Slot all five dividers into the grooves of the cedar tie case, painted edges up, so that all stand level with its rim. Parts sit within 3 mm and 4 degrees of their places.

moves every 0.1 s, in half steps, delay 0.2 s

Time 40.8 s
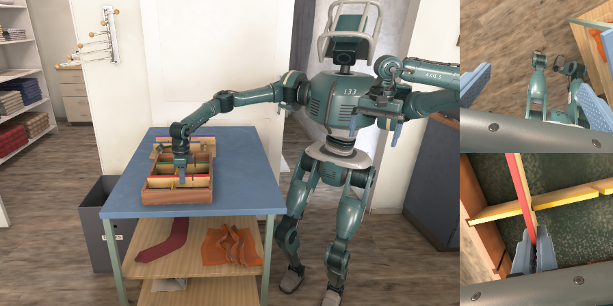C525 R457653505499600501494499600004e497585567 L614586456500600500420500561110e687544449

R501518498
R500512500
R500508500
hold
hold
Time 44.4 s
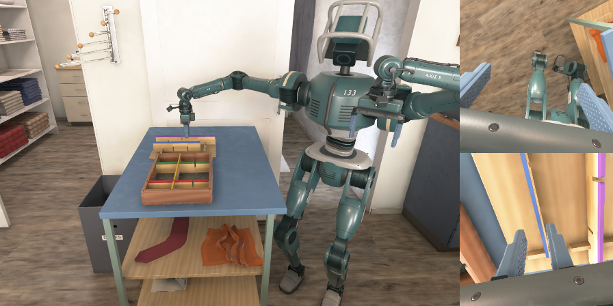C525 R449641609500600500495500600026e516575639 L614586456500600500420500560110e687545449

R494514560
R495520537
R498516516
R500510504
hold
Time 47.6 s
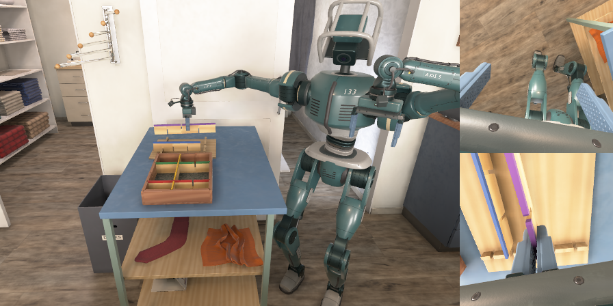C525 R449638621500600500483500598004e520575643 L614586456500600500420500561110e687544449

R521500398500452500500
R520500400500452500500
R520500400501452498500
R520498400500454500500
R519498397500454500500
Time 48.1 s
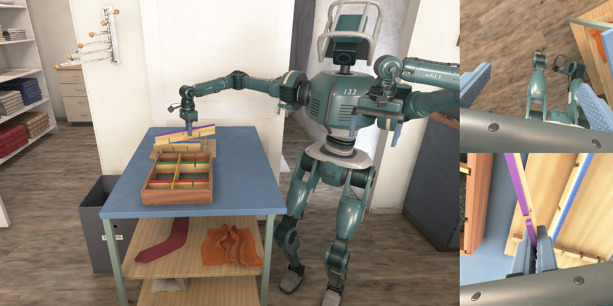C525 R454637594500600501441500581004e515575638 L614586456500600500420500561110e687544449

R521500398500452500500
R520500400498452499500
R520498400498452499500
R520498400500452500500
R520500400500454500500
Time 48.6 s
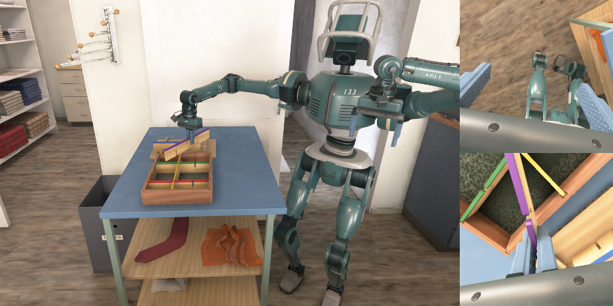C525 R459637566501600501411500546004e506577626 L614586456500600500420500561110e687544449

R519500402499454502500e470500431
R516504409499458502500
R513508421500464500500
R512518446500474500500
R508524466500484500500
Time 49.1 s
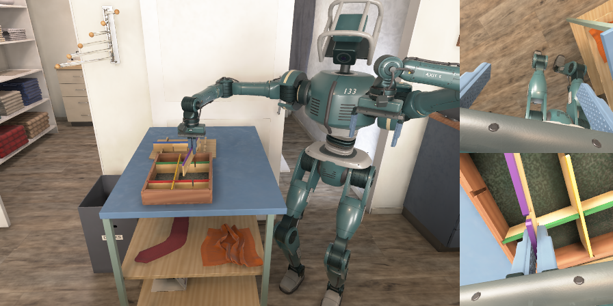C525 R464638540500600501400500505004e498578608 L614586456500600500420500561110e687544448

R502522484500492500500
R500514494
hold
hold
hold
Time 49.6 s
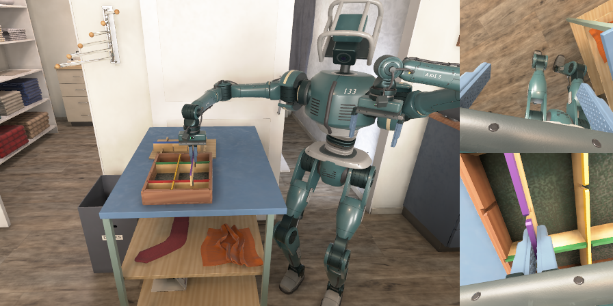C525 R466642533500600501400500494004e496580600 L614586456500600500420500561110e687544448

R499502502496500500500
R499506502
R502508501496500498500
R502510501
R500514500498500499500
R500516500
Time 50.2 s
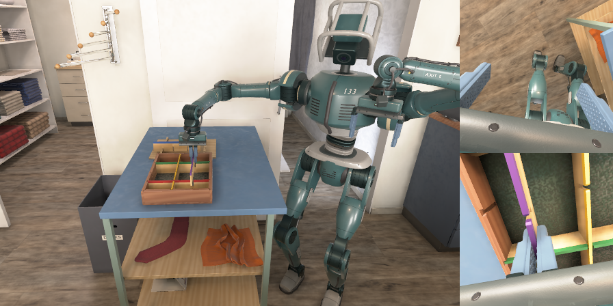C525 R466644533500600499400500494004e496581601 L614586456500600500420500561110e687544448

R499512502
R500510504
R501510503502500501500
R500510500504500502500
R499514497504500500500
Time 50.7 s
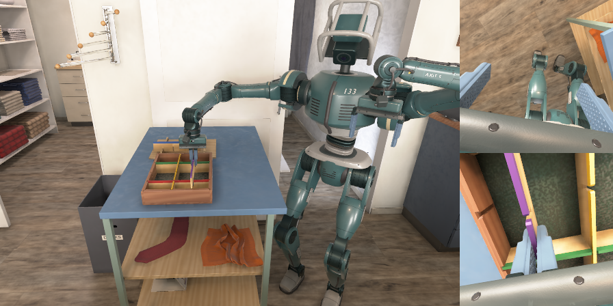C525 R466647534501600498400501494004e497582602 L614586456500600500420500561110e687544448

R499516497504500500500
R501522498
R501526498
R500528500
R500528500
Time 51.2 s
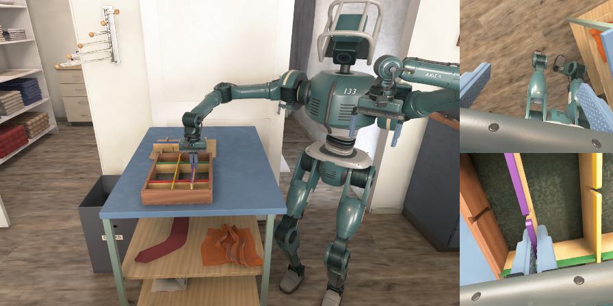C525 R466652533500600501400500494004e496583599 L614586456500600500420500561110e687544448

R500524500
R500518500
R500512500
R500508500
hold
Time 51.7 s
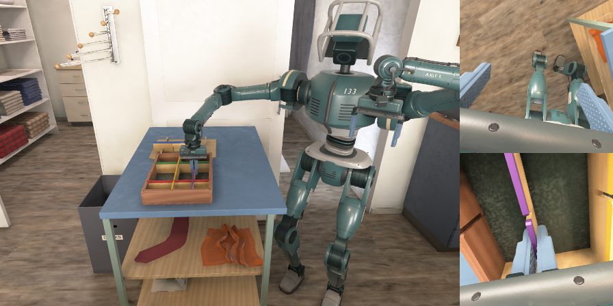C525 R466658533500600501400500494004e496585598 L614586456500600500420500561110e687544448

hold
hold
R500500500
hold
hold
hold
R500500500500500500511
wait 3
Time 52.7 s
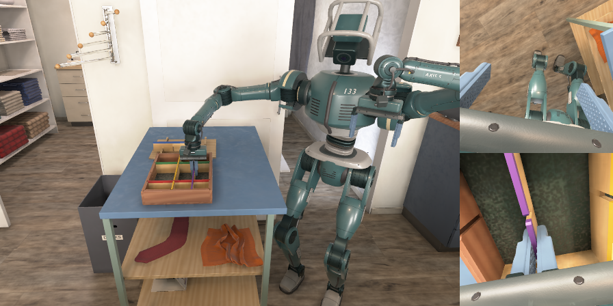C525 R466659533500600501400500494007e496585598 L614586456500600500420500561110e687544448

R500496500500500500511
R500488500
R499468502
R498440506500502500500
R494426515500510500500
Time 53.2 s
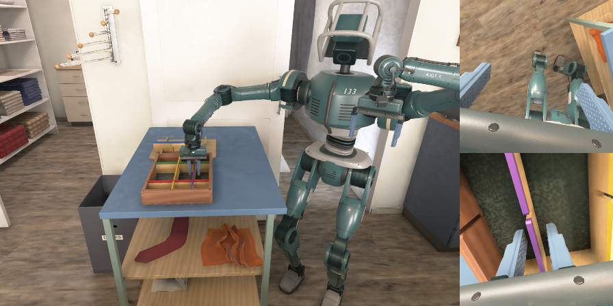C525 R466658533500600501400500494026e496585598 L614586456500600500420500561110e687544448

R488436534500522500500
R481458555500534500500
R473482575500546500500
R467496590499556497500
R464500598499560497500
